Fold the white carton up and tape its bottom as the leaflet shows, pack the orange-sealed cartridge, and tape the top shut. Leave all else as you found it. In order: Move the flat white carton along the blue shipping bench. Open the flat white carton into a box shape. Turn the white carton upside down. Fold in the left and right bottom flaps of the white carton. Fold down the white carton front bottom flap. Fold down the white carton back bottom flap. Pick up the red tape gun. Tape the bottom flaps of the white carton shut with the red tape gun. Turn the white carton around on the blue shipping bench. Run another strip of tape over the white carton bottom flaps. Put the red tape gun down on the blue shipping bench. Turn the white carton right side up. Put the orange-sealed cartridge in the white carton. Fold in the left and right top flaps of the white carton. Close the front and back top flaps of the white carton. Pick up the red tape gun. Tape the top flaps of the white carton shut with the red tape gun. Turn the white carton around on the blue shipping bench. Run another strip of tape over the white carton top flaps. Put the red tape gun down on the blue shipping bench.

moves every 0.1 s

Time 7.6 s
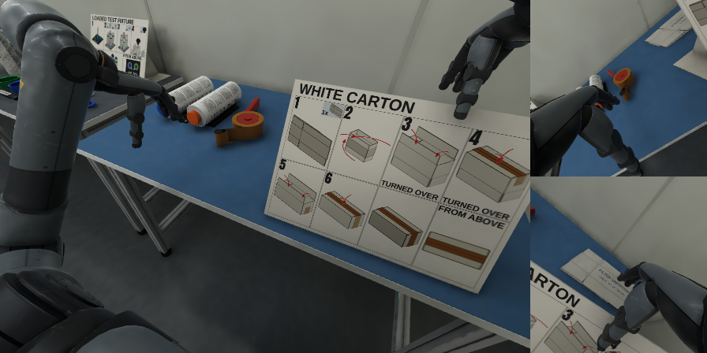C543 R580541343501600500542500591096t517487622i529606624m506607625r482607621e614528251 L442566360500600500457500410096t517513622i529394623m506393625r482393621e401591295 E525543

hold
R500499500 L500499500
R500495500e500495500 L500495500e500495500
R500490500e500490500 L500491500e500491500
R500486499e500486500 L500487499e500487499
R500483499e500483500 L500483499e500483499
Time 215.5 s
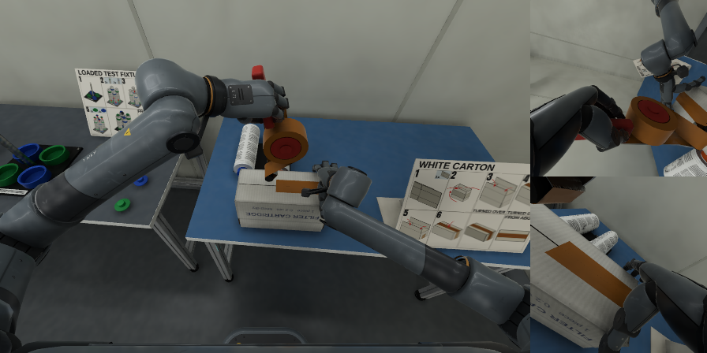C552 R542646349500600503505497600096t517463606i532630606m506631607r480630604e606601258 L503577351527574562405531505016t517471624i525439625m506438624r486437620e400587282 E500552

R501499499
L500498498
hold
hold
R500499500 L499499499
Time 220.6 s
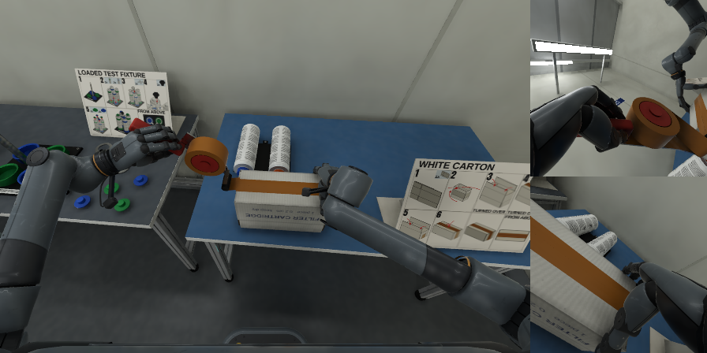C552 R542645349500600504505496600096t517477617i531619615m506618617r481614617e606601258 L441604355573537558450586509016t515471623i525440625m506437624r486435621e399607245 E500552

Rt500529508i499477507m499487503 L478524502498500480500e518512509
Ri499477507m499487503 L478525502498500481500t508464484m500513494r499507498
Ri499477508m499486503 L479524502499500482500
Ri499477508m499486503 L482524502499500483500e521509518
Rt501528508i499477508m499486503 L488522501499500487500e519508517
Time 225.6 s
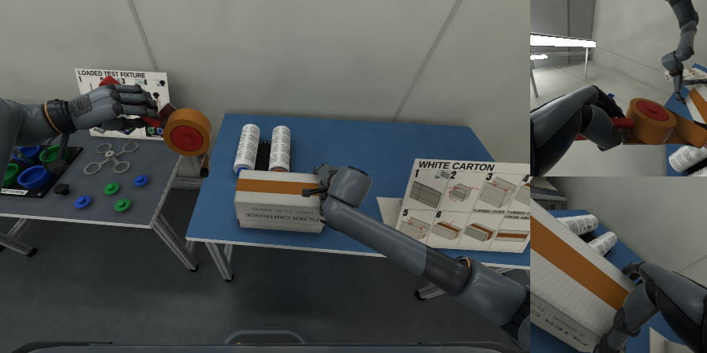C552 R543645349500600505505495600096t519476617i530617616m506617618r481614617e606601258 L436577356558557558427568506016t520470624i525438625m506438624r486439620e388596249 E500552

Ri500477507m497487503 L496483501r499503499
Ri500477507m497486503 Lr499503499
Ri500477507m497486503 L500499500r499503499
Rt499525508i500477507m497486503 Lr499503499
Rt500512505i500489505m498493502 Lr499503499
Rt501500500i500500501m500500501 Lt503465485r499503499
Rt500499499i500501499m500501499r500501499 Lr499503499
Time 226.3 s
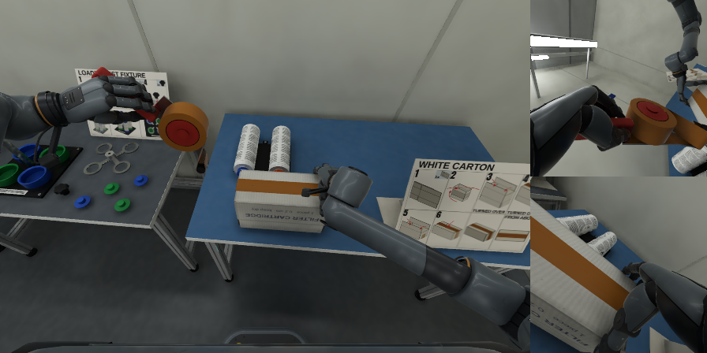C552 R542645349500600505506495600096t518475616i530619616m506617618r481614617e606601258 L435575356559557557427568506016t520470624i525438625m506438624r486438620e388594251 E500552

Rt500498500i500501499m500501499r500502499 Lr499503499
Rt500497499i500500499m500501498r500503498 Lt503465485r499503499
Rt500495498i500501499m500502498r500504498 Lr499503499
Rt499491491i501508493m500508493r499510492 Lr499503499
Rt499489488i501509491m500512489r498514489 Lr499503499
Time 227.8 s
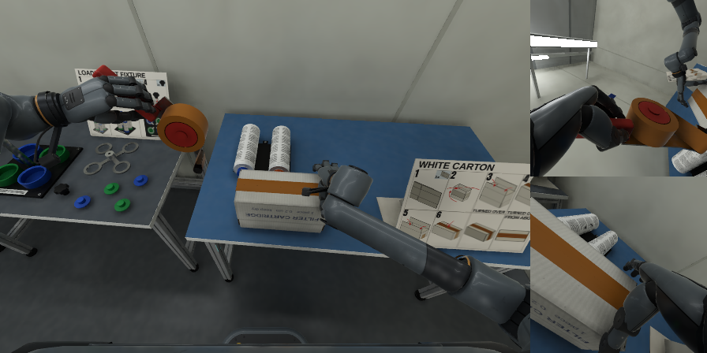C552 R542644349500600503505497600096t517465607i532630606m506631608r480631604e606601258 L435575356559557557427568506016t517470624i525439625m506438625r486436620e388594250 E500552

R499455502502499500500t500496496e507488510 L499499499498499499500r499504499
R496450504504497500500t500499499e508486512 L498500499495498499500r499504499
R493449507508494501500 L497501499491497498500r499504499
R490450511511491501500 L495502499488496497500r499504499
R489453513512490501500 L493503499485495497500t504465485r499504499
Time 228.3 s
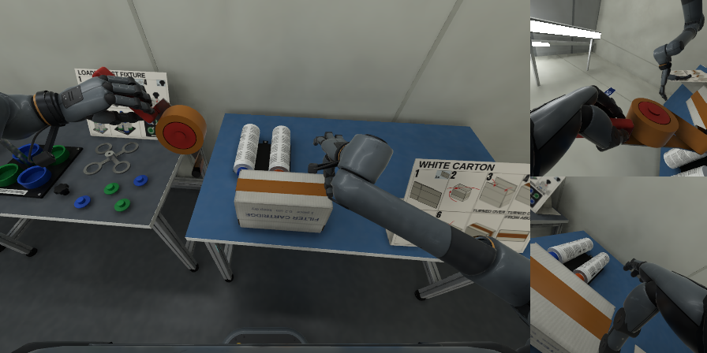C552 R540617353498599514497485599096t517463606i532630606m506631608r480631604e610594264 L434577356557563552428570494016t517470624i525439625m506438625r486436620e386592249 E500552

R489455514513490502500 L492503499483495497500r499504499
R491461512512491502500 L492504499481494497500r499504499e488481496
R492468510510492501500 L492504499480493497500i499521491r499504499
R494475507507494501500 L491504499479493497500r499504499
R496481505505496501500 L490505499477493496500r499504499
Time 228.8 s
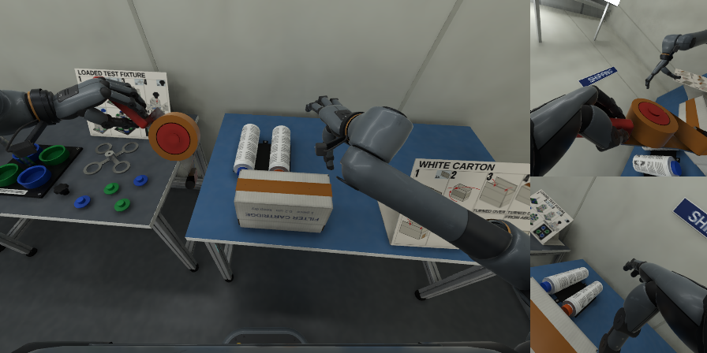C552 R534597359492594533482466592096t517463606i532630606m506631608r480631604e611590268 L429580355555577532434564461016t517471624i525439625m506438624r486436620e380582247 E500552

R497488504504497501500e502495502 L489505500476492496500r499504499
R498492503503498501500 L488506500474491496500r499504499
R499493502502499500500 L488506500474491496500r499504499
R499493501502499500500 L488507500474492496500r499504499
R499493501502499500500 L489507500474492496500r499504499e496479509
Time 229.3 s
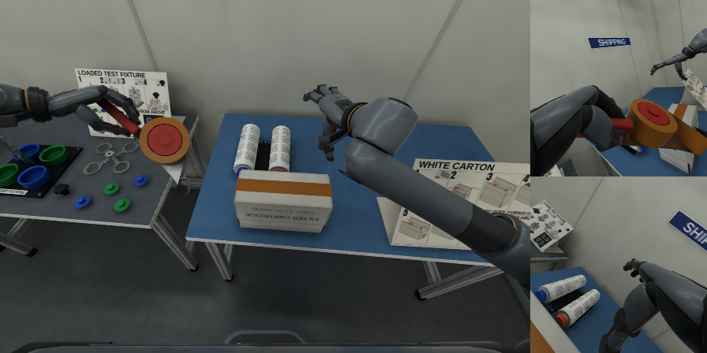C552 R533592361491592538479461590096t517463606i532630606m506631608r480631604e611589269 L422585354558582502447539425016t517470624i525439625m506438624r486436620e376571249 E500552

R499494502502498500500 L489507500474491496500r499504499
R499494502502498501500 L488508500474491497500r499504499
R499494501502499501500 L488508499473492496500r499504499
R499495501502499500500 L491505499480494497500r499504499
L495502500491497498500r499504499
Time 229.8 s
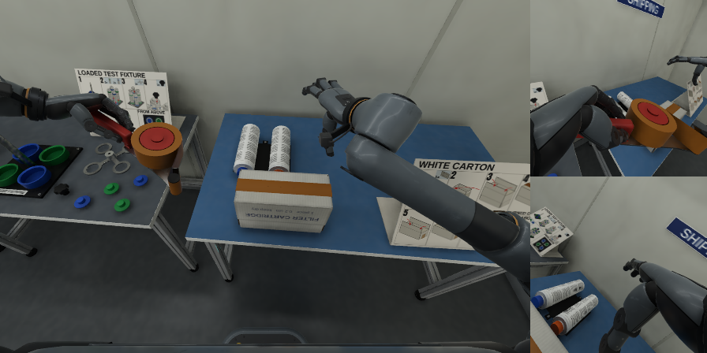C552 R532589362489591541476458588096t517463606i532630606m506631608r480631604e611588269 L417589353564572474460502408016t517470624i525438625m506438624r486437620e376564255 E500552

L499500500498499499500r499504499
Lr499504499
Lr499504499
L500498499r499504499
Lr499504499
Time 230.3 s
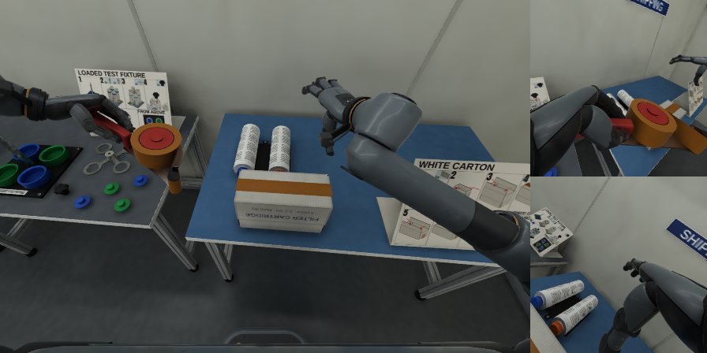C552 R532589363489591541476458587096t517463606i532630606m506631608r480631604e611588269 L416589353564572473461500408016t517470624i525438625m506438624r486437620e376564255 E500552

Lr499504499 B504500494
Lr499504499 B510500484
Lr499504499 B517500471
R502501503 L503500504r499504499 B523499458
R503502503 Lr499504499 B530498447
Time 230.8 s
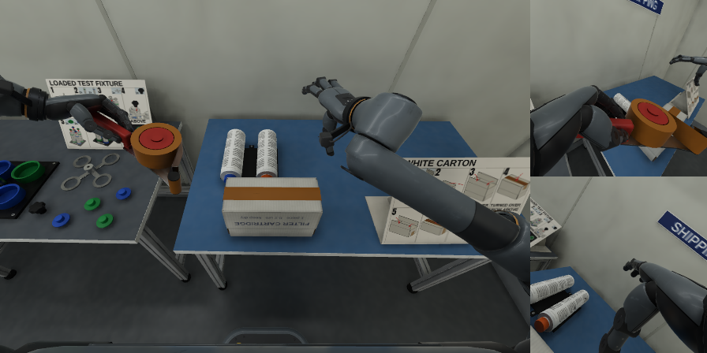C552 R532588363489591541476457587096t517463606i532630606m506631608r480631604e611588271 L417589353564572473461501408016t517470624i525438625m506438624r486437620e376564252 E500552

Lr499504499 B535498439
Lr499504499 B539497435
R502499499 Lr499504499 B543497428
Lr499504499 B545496424
L502499501r499504499 B547496423
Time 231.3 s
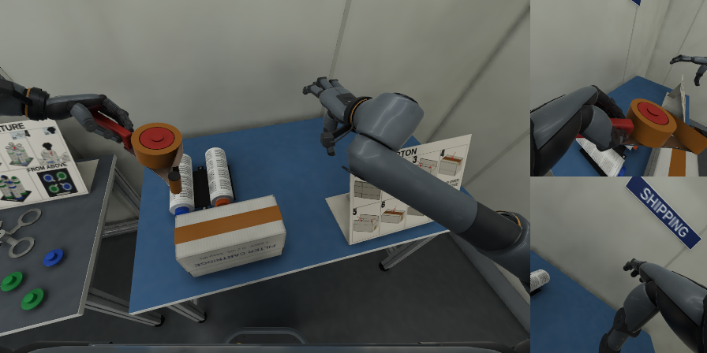C552 R533589362489591541476458587096t517463606i532630606m506631608r480631604e611588270 L417590353564572473461500408016t517470624i525438625m506438624r486437620e375564249 E500552

Lr499504499 B547496423
Lr499504499 B546496426
Lr499504499 B545497428
Lr499504499 B542497433
Lr499504499 B538497439
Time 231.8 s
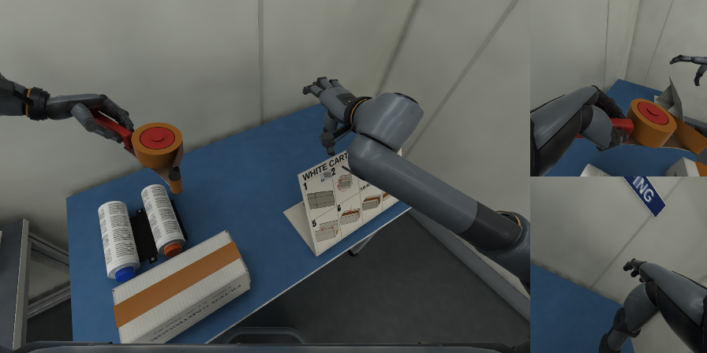C552 R533589362489591541476458587096t517463606i532630606m506631608r480631604e611588269 L417590353564572473461500408016t517470624i525438625m506438624r486437621e375564250 E500552

Lr499504499 B533498447
R500499498 Lr499504499 B528498457
Lr499504499 B521499467
L498497497r499504499 B514499477
L498497496r499504499 B508499489
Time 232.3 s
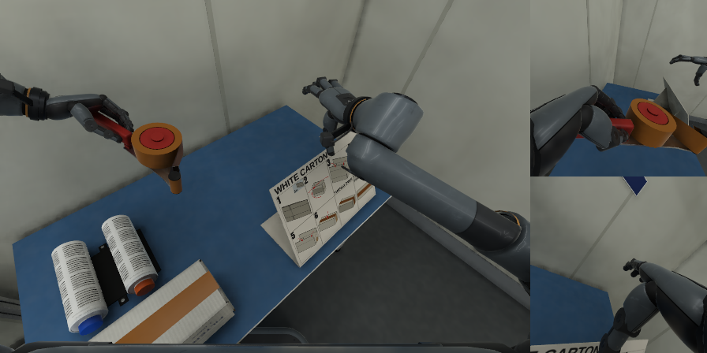C552 R532589362489591541476458588096t517463606i532630606m506631608r480631604e611588268 L417590353564572473461500408016t517470624i525438625m506438624r486437621e375564254 E500552

R498498496 L498497495r499504499
Lr499504499
L499498498r499504499
Lr499504499
Lr499504499
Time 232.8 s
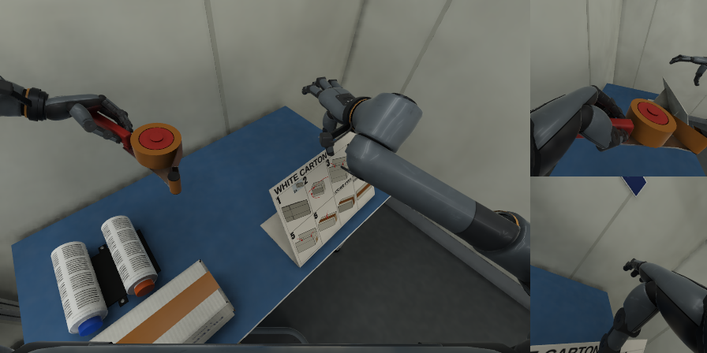C552 R532589362489591541476458587096t517463606i532630606m506631608r480631604e611588269 L416589353564572473461500408016t517470624i525438625m506438624r486437621e376564255 E500552

Lr499504499
Lr499504499
Lr499504499
Lr499504499
L500498500499500499500r499504499
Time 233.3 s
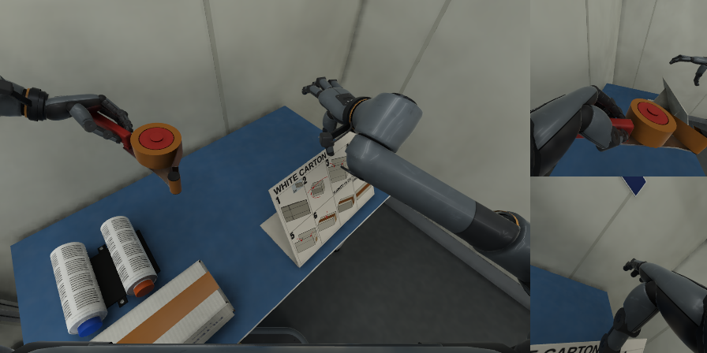C552 R532589362489591541476458587096t517463606i532630606m506631608r480631604e611588269 L416589353564572473461500408016t517470624i525438625m506438624r486437621e376564255 E500552

L500511500500500499500r499504499
L500533500r499504499
L500549499t505465485r499504499
L499553500r499504499
L499552500r499504499
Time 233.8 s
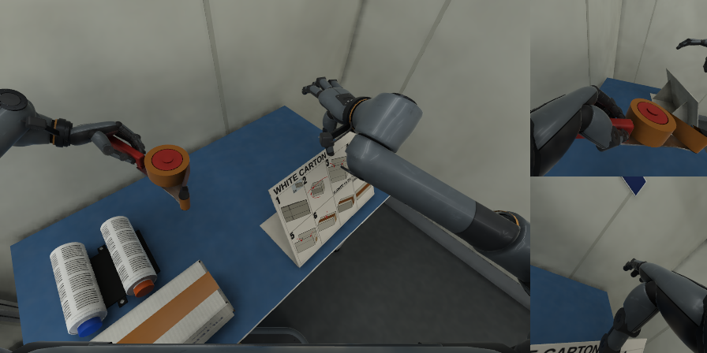C552 R532589362489591541476458587096t517463606i532630606m506631608r480631604e612588269 L416611353564572473461501408016t517470624i525438625m506438624r486437621e378572255 E500552

L500552499r499504499e508520503
L500552499r499503499
L499552500r499503499
L500552500r499503499
L500552500r499503499
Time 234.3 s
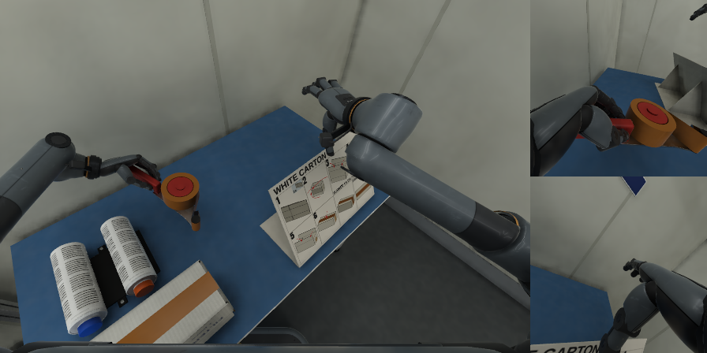C552 R532589362489591541476458587096t517463606i532630606m506631608r480631604e611588269 L416641354565571473461501408016t517470624i525438625m506438624r486437621e384585259 E500552

L500539499r499503499
L500518499r499503499
Lr499503499
Lr499503499
Lr499503499
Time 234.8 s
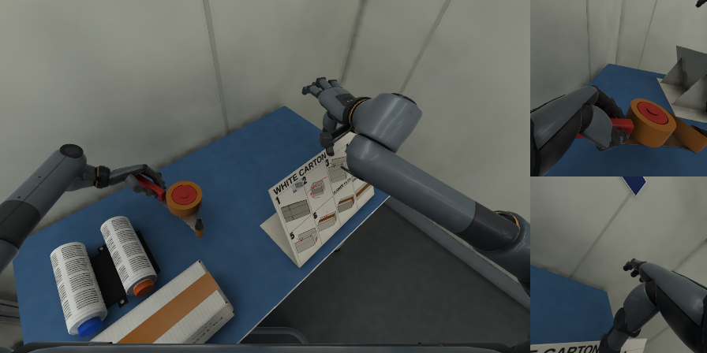C552 R532589362489591541476458587096t517463606i532630606m506631608r480631604e611588269 L416649354564572473461501408016t517470624i525438625m506438624r486437620e388590261 E500552

Lr499503499
Lr499503499
Lr499503499
L500497499r499503499
Lr499503499
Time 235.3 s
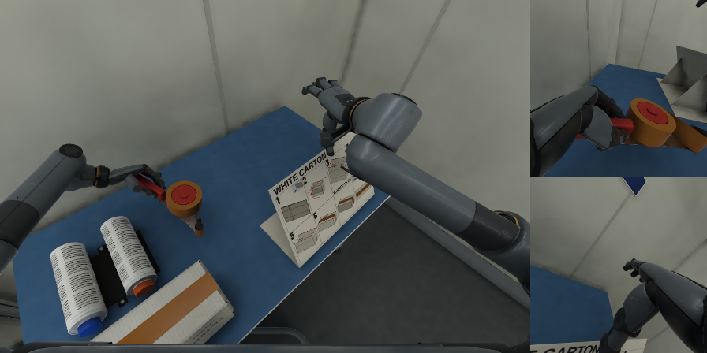C552 R532589362489591541476458587096t517463606i532630606m506631608r480631604e611588269 L416648354564572473461501408016t517470624i525438625m506438624r486437620e388590261 E500552

Lr499503499
Lr499503499
L500501500500499499500r499503499
L500511499502497498500r499503499
L500521498504496497500r499503499
L500525497505495497500r499503499e506511495
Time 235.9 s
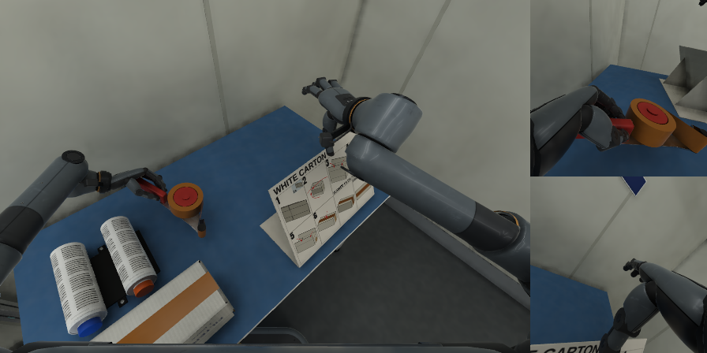C552 R532589362489591541476458587096t517463606i532630606m506631608r480631604e611588269 L416654353566572478464504407016t517470624i525438625m506438624r486437620e389592260 E500552

L500524498505495497500r499503499
L500522498504496498500r499503499
L500519499503497498500r499503499
L500515499r499503499
L501513500r499503499
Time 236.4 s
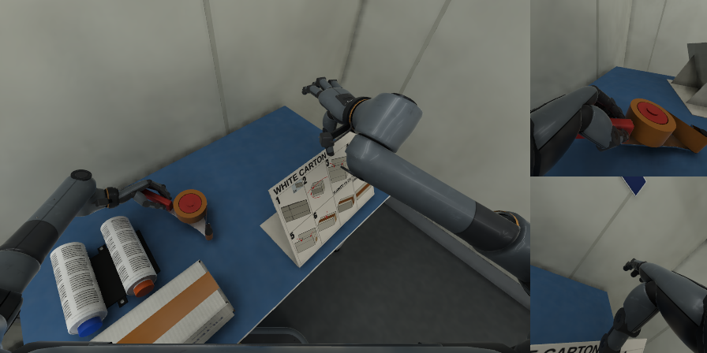C552 R532589362489591541476458587096t517463606i532630606m506631608r480631604e611588269 L416666353569571487471511405016t517470624i525438625m506438624r486437620e393598260 E500552

L500511500r499503500
L500511499i498522490r499503500
L500511499t504465485r499503499
L501512500r499504499
L500512500r499504499
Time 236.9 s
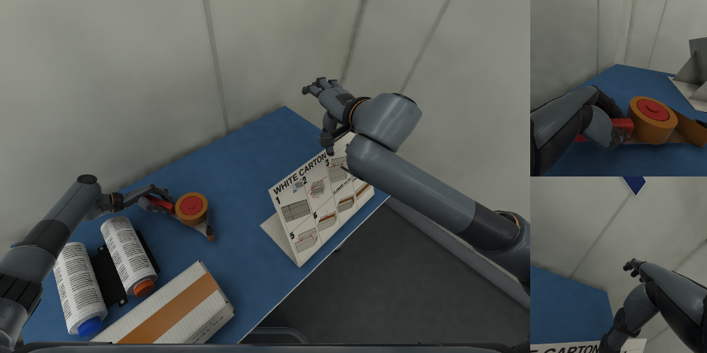C552 R532589362489591541476458587096t517463606i532630606m506631608r480631604e611588269 L416672353570570487471511405016t518470624i525438625m506438624r486437621e398600264 E500552

L501511500501500501500t503465485r499504499
L500507499r499504499
Lr499504499
Lr499505498
Lr499505498
L500500500501500501500r499505498
